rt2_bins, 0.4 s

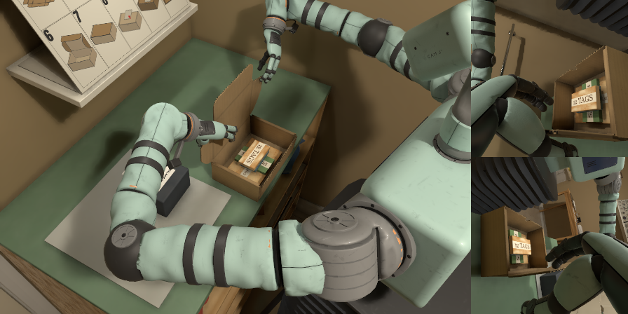R 559 -179 1001, 12 43 -89, -79 58 17, 57, tips 13 5 104, 18 74 105, 3 74 105. L 471 83 981, 26 -36 -89, 55 82 -17, 58, tips 12 -4 104, 17 -74 105, 3 -74 105. Base. Camera 5 512 1695, 43 -46 -77, -70 -71 3

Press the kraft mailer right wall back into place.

0 128 128 128 128 128 128 73 128 128 128 128 128 128 128 128 128 105 71 97 128 128 128 75 128 128 128 128 128 128 128 128 128 128 128 128
